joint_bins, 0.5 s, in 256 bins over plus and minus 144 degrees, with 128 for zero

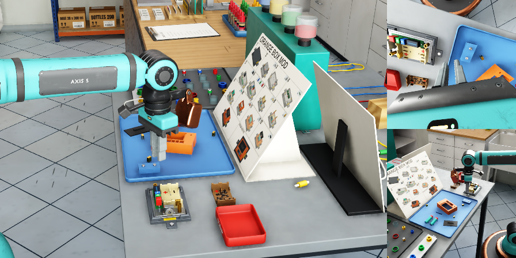R joints -21 -20 116 0 84 -9, 422 135 78, 0 -1 -100, -50 87 -1, 15. Camera 354 -1066 756, 11 89 -45, 99 -12 1

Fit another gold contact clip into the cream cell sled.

120 130 128 128 126 125 35
